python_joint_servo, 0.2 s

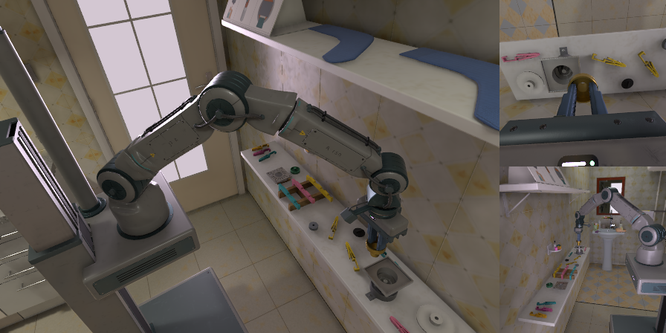R joints 44 50 1 72 3 54 -39, 534 -434 151, 7 0 -100, 10 99 1, 20. Torso joints 491. Base. Camera 73 -727 768, 35 73 -59, 86 -50 -10
arm.servo_j([0.764, 0.877, 0.009, 1.265, 0.055, 0.947, -0.689])
arm.gripper.move(0.020)
torso.move(0.491)
base.move(0.000, 0.000, 0.000)

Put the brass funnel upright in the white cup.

arm.servo_j([0.805, 0.985, 0.009, 1.128, 0.055, 0.975, -0.729])
arm.gripper.move(0.023)
